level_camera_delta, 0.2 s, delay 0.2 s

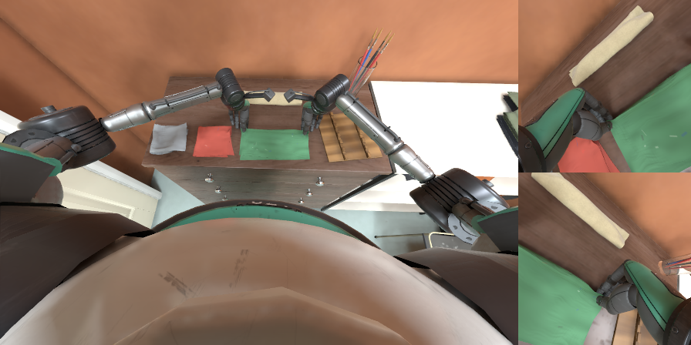R 168 538 395, -2 96 -29, 6 29 96, 0, tips 14 34 125, 21 48 125, 4 49 126, -13 47 122, -28 49 110. L -57 538 405, -2 95 -30, -7 -31 -95, 0, tips 15 -37 124, 21 -50 125, 4 -49 125, -13 -47 122, -28 -49 109. Base. Head 6 66. Camera 718, 0 93 38, 100 0 0

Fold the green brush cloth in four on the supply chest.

R500506511500500500501t502514496i500497499m500495497r500500500l500500500 L500507511500500500500t501490497i499508498m500501500r500500500l500500500 B500500500
